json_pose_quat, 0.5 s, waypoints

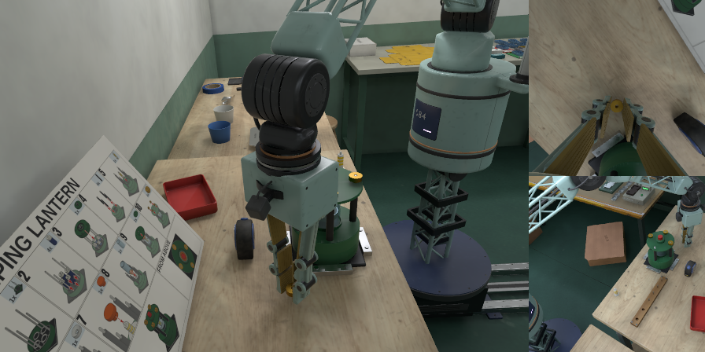R 874 559 43, -1 -1 -100, 42 -91 1, 23. Base. Camera 1049 998 525, -26 -83 -49, -94 33 -6
{"arm": {"position": [0.874, 0.559, 0.043], "rotation": [0.004, 0.976, 0.217, -0.004], "gripper": 0.023}, "base": [0.000, 0.000, 0.000]}

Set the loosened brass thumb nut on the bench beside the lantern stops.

{"arm": {"position": [0.875, 0.559, 0.025], "rotation": [0.000, 0.981, 0.193, 0.000], "gripper": 0.021}}
